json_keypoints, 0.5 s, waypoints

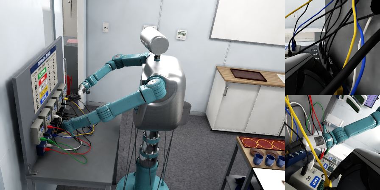R 599 -25 252, 88 36 -31, -38 93 0, 3, tips 14 35 124, 16 60 125, 7 45 62. L 644 95 67, 72 -4 -69, 3 100 -3, 13, tips 14 -27 124, 15 -67 126, 6 -44 74. Base. Camera 166 1502 1138, -4 -89 -46, -99 -1 10
{"right": {"points": [493.4, -68.0, 289.5, 603.3, -35.8, 252.0, 594.7, -14.5, 252.1], "thumb": [14.2, 34.6, 124.0], "index": [15.9, 60.2, 125.1], "middle": [7.0, 44.8, 62.3]}, "left": {"points": [556.7, 100.7, 149.4, 644.1, 112.2, 66.3, 643.1, 78.8, 67.3], "thumb": [14.2, -27.1, 124.1], "index": [15.3, -67.2, 125.7], "middle": [6.1, -44.0, 73.7]}, "base": [0.0, 0.0, 0.000]}

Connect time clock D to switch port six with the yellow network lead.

{"right": {"points": [489.4, -62.1, 293.0, 598.2, -36.7, 248.0, 591.9, -17.7, 248.1], "thumb": [16.2, 41.6, 123.0], "index": [16.9, 53.5, 123.1], "middle": [6.9, 44.9, 62.2]}, "left": {"points": [536.7, 105.4, 169.4, 624.1, 119.5, 86.2, 623.0, 81.1, 87.4], "thumb": [14.6, -21.7, 124.9], "index": [14.6, -67.5, 125.4], "middle": [5.9, -44.1, 73.3]}, "base": [0.0, 0.4, 0.000]}
